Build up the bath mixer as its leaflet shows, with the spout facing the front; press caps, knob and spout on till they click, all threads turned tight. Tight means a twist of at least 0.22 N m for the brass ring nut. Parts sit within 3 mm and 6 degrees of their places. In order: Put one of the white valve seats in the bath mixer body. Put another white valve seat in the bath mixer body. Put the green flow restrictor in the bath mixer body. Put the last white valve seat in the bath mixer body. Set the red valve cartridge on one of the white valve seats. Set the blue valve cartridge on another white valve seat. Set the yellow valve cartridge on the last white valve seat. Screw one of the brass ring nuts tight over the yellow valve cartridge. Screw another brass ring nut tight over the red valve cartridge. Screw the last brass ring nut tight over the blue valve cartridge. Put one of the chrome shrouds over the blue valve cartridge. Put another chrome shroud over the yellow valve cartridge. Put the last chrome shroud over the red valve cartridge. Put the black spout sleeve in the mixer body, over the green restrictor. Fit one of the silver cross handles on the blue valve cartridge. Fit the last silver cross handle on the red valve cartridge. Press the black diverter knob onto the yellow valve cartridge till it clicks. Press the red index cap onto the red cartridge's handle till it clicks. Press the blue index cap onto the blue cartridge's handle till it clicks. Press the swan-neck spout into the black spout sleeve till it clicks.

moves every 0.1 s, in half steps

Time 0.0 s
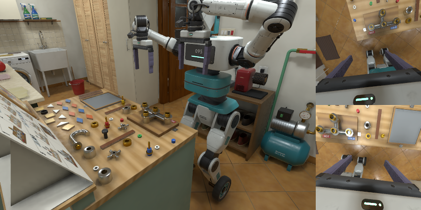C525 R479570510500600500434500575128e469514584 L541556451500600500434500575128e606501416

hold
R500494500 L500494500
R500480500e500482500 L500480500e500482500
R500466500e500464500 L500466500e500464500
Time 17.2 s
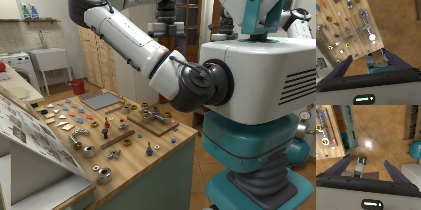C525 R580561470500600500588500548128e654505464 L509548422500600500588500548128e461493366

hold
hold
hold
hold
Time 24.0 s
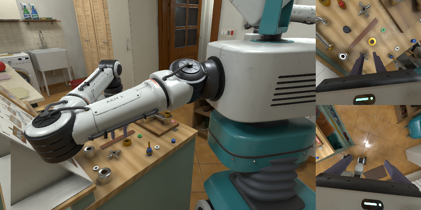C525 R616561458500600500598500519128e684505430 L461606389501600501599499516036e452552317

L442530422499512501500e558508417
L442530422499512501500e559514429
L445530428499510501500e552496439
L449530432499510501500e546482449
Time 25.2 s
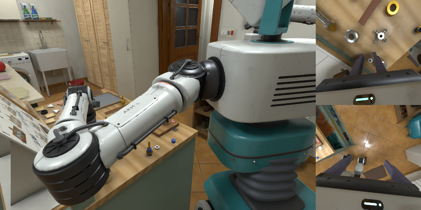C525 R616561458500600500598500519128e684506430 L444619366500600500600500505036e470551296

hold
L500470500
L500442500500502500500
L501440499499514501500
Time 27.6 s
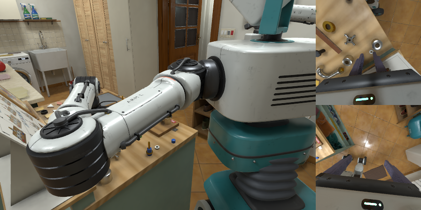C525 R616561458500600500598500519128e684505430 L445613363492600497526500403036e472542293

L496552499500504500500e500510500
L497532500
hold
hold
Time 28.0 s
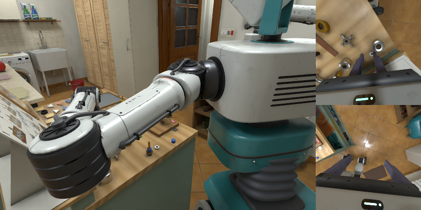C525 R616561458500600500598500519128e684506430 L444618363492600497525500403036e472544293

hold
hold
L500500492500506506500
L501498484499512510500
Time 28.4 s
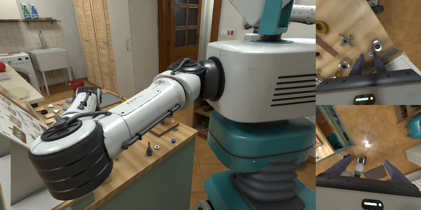C525 R616561458500600500598500519128e684506430 L444618361489599498522500402036e473543292

L502498483497514511500
L500500486497512511500
L500500492
hold
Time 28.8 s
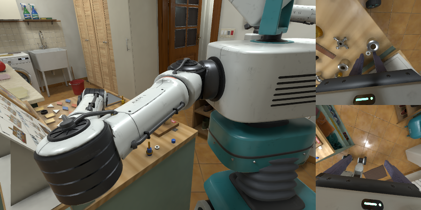C525 R616561458500600500598500519128e684506430 L445618359483598497515500401036e477542289

hold
hold
hold
L499516499
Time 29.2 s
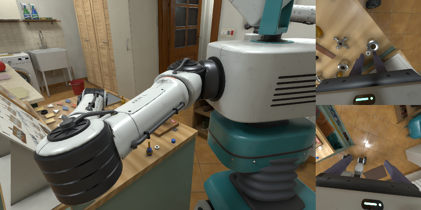C525 R616561458500600500598500519128e684506430 L445618359483599497515500401036e477542289

L497528500500500500478
L497520500e497508503
hold
hold
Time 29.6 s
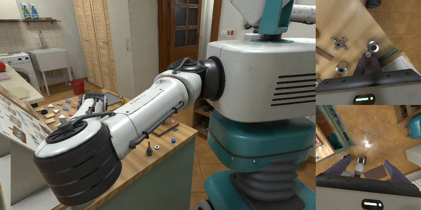C525 R616561458500600500598500519128e684505430 L444622359483599497515500401019e477543290

hold
hold
L500500500500500500492
hold
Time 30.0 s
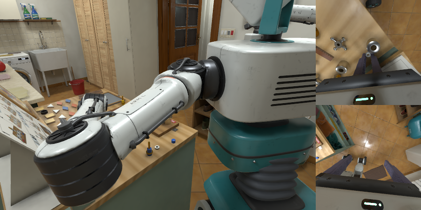C525 R616561458500600500598500519128e684505430 L444622359483599497515500401019e477543290

hold
L504480507500498500500
L510460521500494500500
L514462552501484499500e450506538
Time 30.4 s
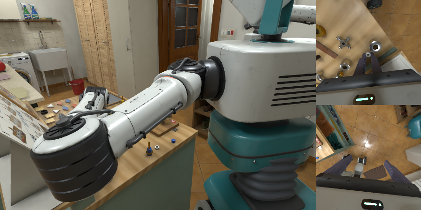C525 R616561458500600500598500519128e684505430 L445618361483598497518500402019e475542291

L519474582503474497500e419512567
L525480593501468496500e407508588
L532480591501468496500e416504594
L539478590503468497500e427500596
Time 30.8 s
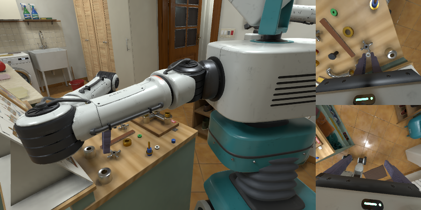C525 R616561458500600500598500519128e684505430 L451612380486599495539501408019e457544308

L544478587503466497500e436490605
L547478587503466497500e444482607
L549478588503468497500e456482610
L549478585503468497500
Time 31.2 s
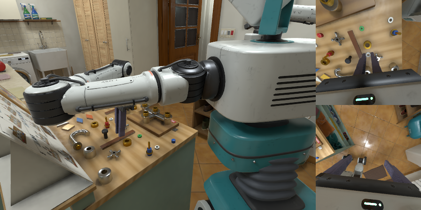C525 R616561458500600500598500519128e684506430 L462607401489599493563501422019e444541332

L549478585503466497500
L550480587504466496500
L549480588504468496500
L547480587503468497500
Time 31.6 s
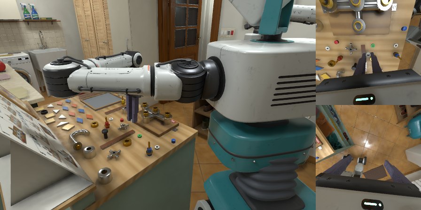C525 R616561458500600500598500519128e684505430 L473602420494599492580501440019e441535356

L547478587503468497500
L547478584504468498500
L544482578504470498500e522478582
L532500559503478497500
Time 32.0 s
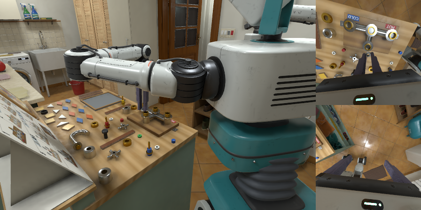C525 R616561458500600500598500519128e684505430 L481598436496600492591501458019e445530377

L519516535503488497500
L506518514
L500510503503498500500
hold
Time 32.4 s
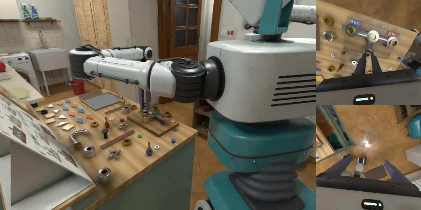C525 R616561458500600500598500519128e684505430 L484601441497600494593500464019e446531381

hold
hold
L500504503
L503508506
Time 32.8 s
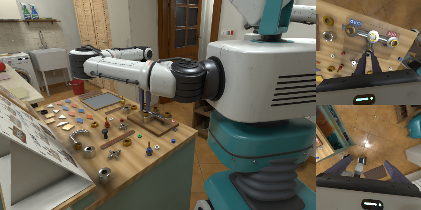C525 R616561458500600500598500519128e684505430 L484602441498600494593500464019e446531381

L503510503
L500510500
L500506497
L498504496499500501500
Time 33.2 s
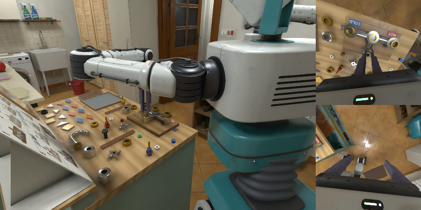C525 R616561458500600500598500519128e684505430 L484603441497600494593500464019e446531382

L499504499492500503500
L500504500485500505500
L500502503487500505500
hold
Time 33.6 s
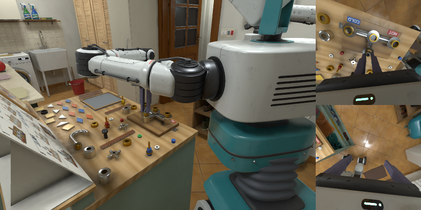C525 R616561458500600500598500519128e684505430 L484604441495599486593500464019e448531387

hold
hold
L500502500500500500510
L500502500500500500509
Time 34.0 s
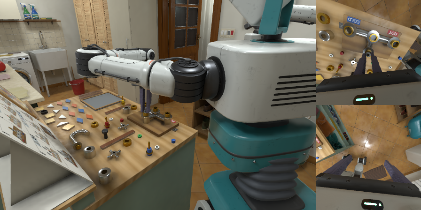C525 R616561458500600500598500519128e684505430 L484604441495599486593500464019e448531387

hold
hold
hold
hold
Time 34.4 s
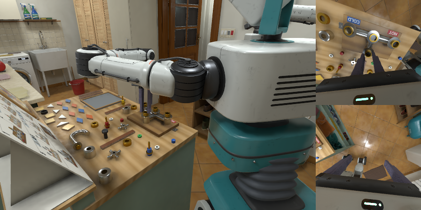C525 R616561458500600500598500519128e684505430 L484604441495599486593500464028e448531387

hold
L500500500
hold
hold
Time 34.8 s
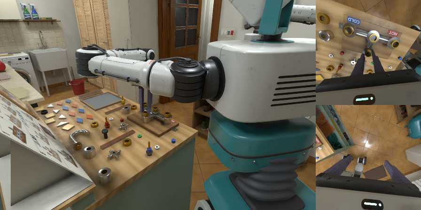C525 R616561458500600500598500519128e684505430 L484604441495599486593500464028e448531387

L485490505503496500508
L466484512504490498500
L440498520506480500500
L416518527506474500500
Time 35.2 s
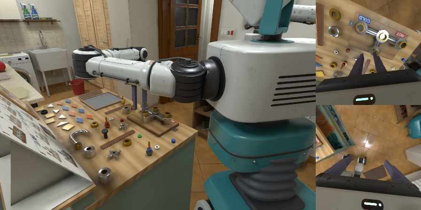C525 R616561458500600500598500519128e684505430 L477602443496599488596501472036e447531384

L404528530507472498500
L405530530508470500500e494504483
L405530530510470501500
L405528533510472501500
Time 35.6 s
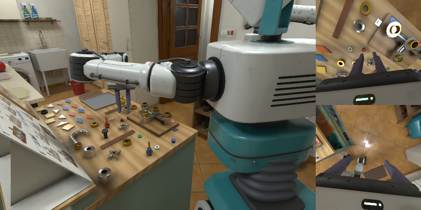C525 R616561458500600500598500519128e684506430 L456609450499600493600500493036e446533381

L406528532510472501500
L412528529510472501500
L434532523507480501500
L459532514504488501500
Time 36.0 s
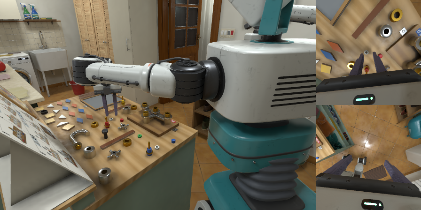C525 R616561458500600500598500519128e684506430 L438615456501600499599500513036e446537383

L482524507
L496512504
L501504501501500501500
hold
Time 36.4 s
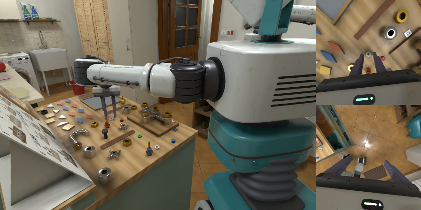C525 R616561458500600500598500519128e684506430 L436619457500600500599500515036e447538384

hold
hold
L501516501
L501528501500500500478
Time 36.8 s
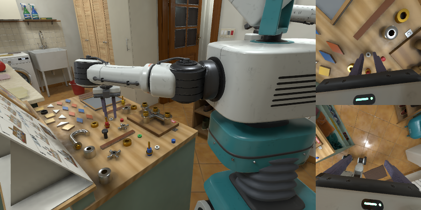C525 R616561458500600500598500519128e684506430 L436621457500600500599500515036e447538384

L501522501
hold
hold
hold
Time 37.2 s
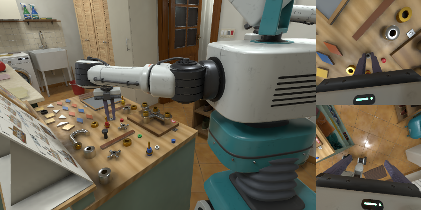C525 R616561458500600500598500519128e684506430 L436623457500600500599500515019e447539384

hold
L500500500500500500492
hold
hold
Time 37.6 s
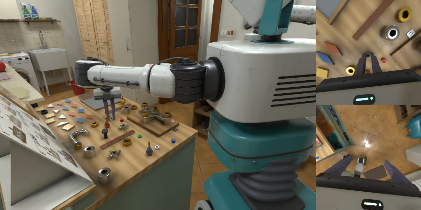C525 R616561458500600500598500519128e684506430 L436623457500600500599500515019e447539384

L509476503500498500500
L521454507501496499500
L550450512503494500500e500474494
L578458519504490501500
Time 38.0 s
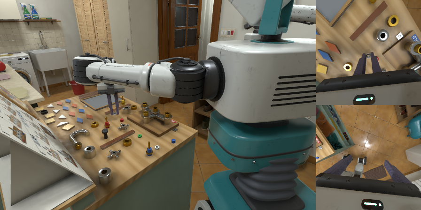C525 R616561458500600500598500519128e684506430 L441615458500600501598500518019e446536383

L591460523506488503500
L594460523506488500500
L594460523506488500500
L592460522506488500500
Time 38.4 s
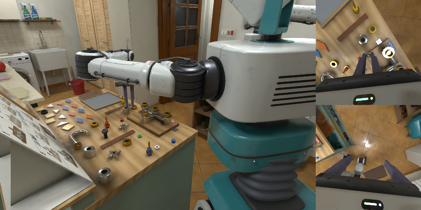C525 R616561458500600500598500519128e684505430 L464605464497600507596501528019e448533386

L591460523506488500500e518478534
L585464521506488500500e521476536
L563486516503492500500
L538508509501496499500
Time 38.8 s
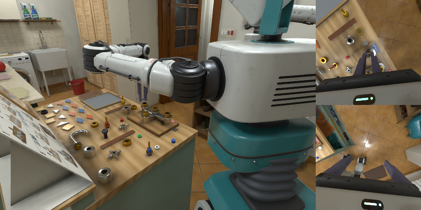C525 R616561458500600500598500519128e684506430 L480600468496599509594501535019e452529393

L517516505501498499500
L506510503
L500504500
hold
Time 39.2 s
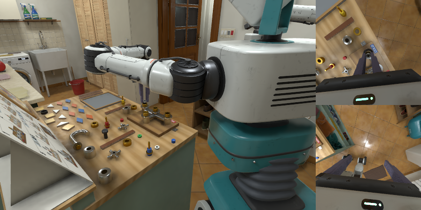C525 R616561458500600500598500519128e684506430 L481602469496599510593500536019e452530394

hold
hold
L500504500
L499508501
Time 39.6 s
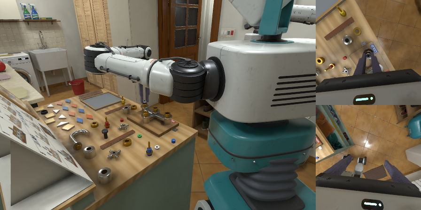C525 R616561458500600500598500519128e684506430 L481602469496599510593500536019e452530394

L499510501
L500510500
L503506497
L503504494499500499500
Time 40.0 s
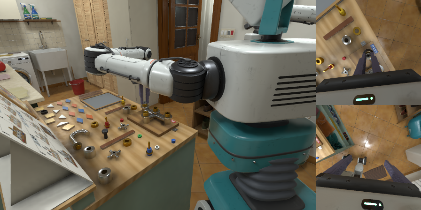C525 R616561458500600500598500519128e684506430 L481604468496599510593500536019e452531394

L501504499491500497500
L500504500486500495500
L500504500489500495500
L500502500
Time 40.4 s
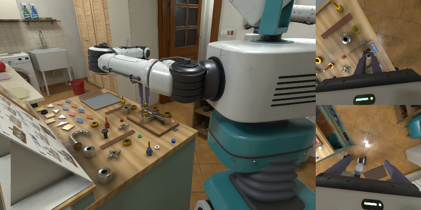C525 R616561458500600500598500519128e684506430 L481604468500600502593500536019e454531397

hold
hold
L500502500500500500510
hold
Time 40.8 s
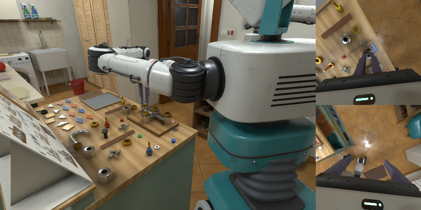C525 R616561458500600500598500519128e684506430 L481604468499600503593500536019e454531397

hold
hold
hold
hold
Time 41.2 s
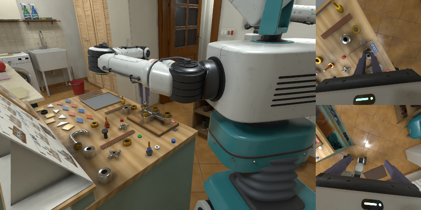C525 R616561458500600500598500519128e684506430 L481604468499600503593500536019e454531397

hold
hold
hold
hold
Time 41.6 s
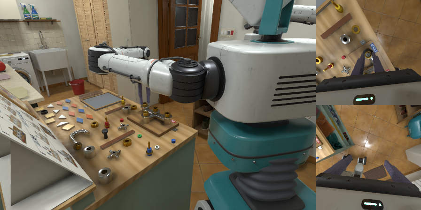C525 R616561458500600500598500519128e684506430 L482604468500600503593500536028e454531397

hold
hold
L498476493499500501508
L497454480499498501500
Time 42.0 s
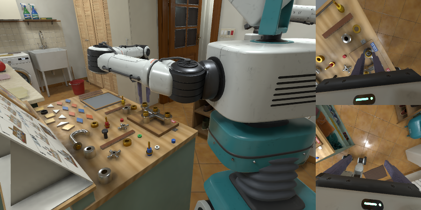C525 R616561458500600500598500519128e684506430 L481601467499600502593500536029e454531397

L497464445500494500500
L495492410499490499500e462496427
L492508393499488499500e458504410
L495512390499488499500e464510407
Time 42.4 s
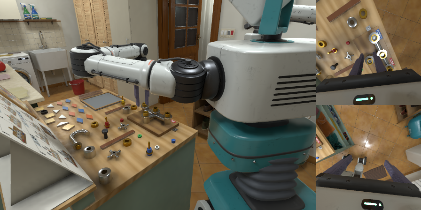C525 R616561458500600500598500519128e684505430 L480599451499600502591500542036e447529383

L496512388496486499500
L495512390496486499500
L493516391497488497500
L495526398497490497500
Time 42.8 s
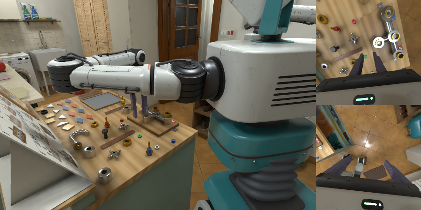C525 R616561458500600500598500519128e684506430 L479602424500600501586499551036e441534361

L497546428497492500500
L499564460497494500500
L500566483
L500558494
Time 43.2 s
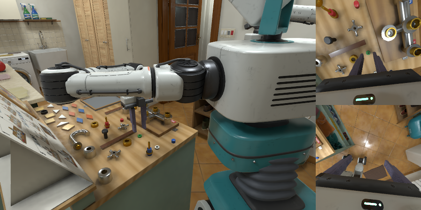C525 R616561458500600500598500519128e684506430 L479614416500600500584500554036e441538352

L500536500
L499516501
hold
hold
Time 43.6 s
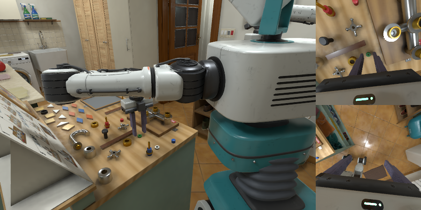C525 R616561458500600500598500519128e684506430 L478619416500600500584500554036e441538352

hold
L500514500
L500528500500500500478
L500522500
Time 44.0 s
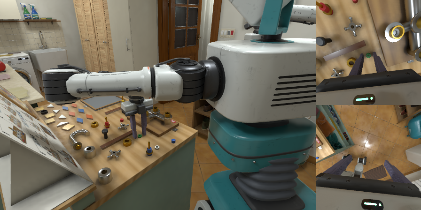C525 R616561458500600500598500519128e684506430 L478622416500600500584500554036e441539353

hold
hold
L500498500500500500492
hold
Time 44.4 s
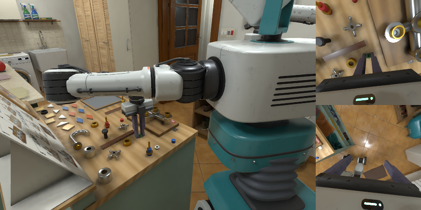C525 R616561458500600500598500519128e684506430 L478622416500600500584500554019e441539353

hold
hold
L500472500
L500440503
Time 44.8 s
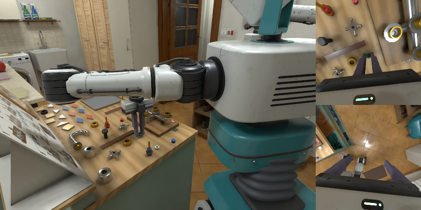C525 R616561458500600500598500519128e684506430 L478620416500600500584500554019e441538353

L509418517501500501500
L516414535
L531432563503500503500e504470573
L543454585504500504500e511464602
